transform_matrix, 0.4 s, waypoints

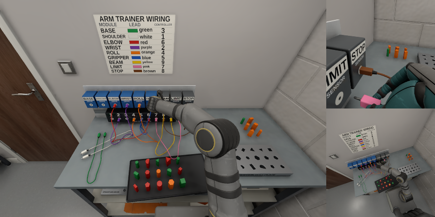R 603 71 183, 66 -7 -75, -11 -99 0, 3, tips 14 28 105, 13 49 106, 5 37 54. Base. Camera 25 159 666, 77 -1 -63, -1 -100 0
matrix: 0.745 -0.113 0.658 0.603 -0.085 -0.994 -0.074 0.071 0.662 0.000 -0.750 0.183; gripper: 0.003; thumb: 0.014 0.028 0.105; index: 0.013 0.049 0.106; middle: 0.005 0.037 0.054
base: 0.000 0.000 0.000

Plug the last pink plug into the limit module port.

matrix: 0.757 -0.096 0.646 0.612 -0.070 -0.995 -0.066 0.075 0.649 0.004 -0.760 0.181; gripper: 0.000; thumb: 0.014 0.035 0.103; index: 0.014 0.041 0.104
